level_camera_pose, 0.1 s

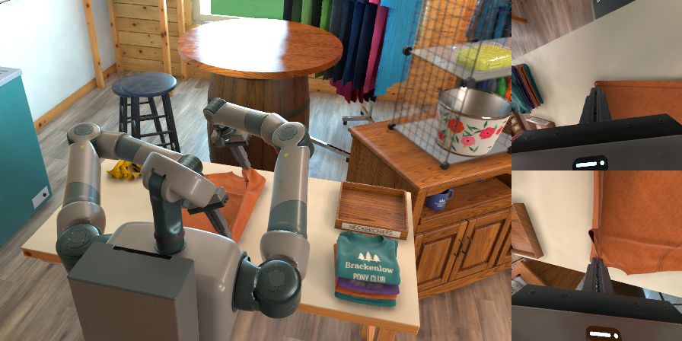R -15 919 1427, 37 91 17, -89 30 35, 3. L -69 992 1124, 44 89 -13, -85 46 25, 3. Base. Camera 1045, 1 55 83, 100 -2 0
R496730607537591517411530535003 L483748531544589487415546525003 B500500500

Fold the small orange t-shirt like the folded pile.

R489734609543588519414534538003 L481749532550585485418552524002
